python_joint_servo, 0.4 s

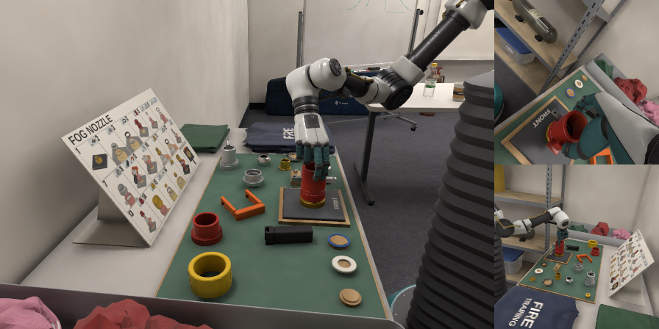R joints 20 27 90 56 -89 -52, 487 -306 126, -1 -1 -100, 54 84 -1, 61, tips 15 8 125, 24 84 126, 6 84 126, -10 40 66, -22 39 60. Torso joints 447. Base. Camera 1085 192 490, -55 -72 -42, -79 62 -2
arm.servo_j([0.351, 0.464, 1.579, 0.980, -1.551, -0.903])
arm.gripper.move(0.061)
arm.move_thumb(0.015, 0.008, 0.125)
arm.move_index(0.024, 0.084, 0.126)
arm.move_middle(0.006, 0.084, 0.126)
arm.move_ring(-0.010, 0.040, 0.066)
arm.move_little(-0.022, 0.039, 0.060)
torso.move(0.447)
base.move(0.000, 0.000, 0.000)

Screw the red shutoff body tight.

arm.servo_j([0.447, 0.449, 1.454, 1.044, -1.693, -1.162])
arm.gripper.move(0.041)
arm.move_thumb(0.016, 0.029, 0.122)
arm.move_index(0.023, 0.072, 0.124)
arm.move_middle(0.006, 0.071, 0.123)
arm.move_ring(-0.010, 0.040, 0.064)
arm.move_little(-0.021, 0.039, 0.058)
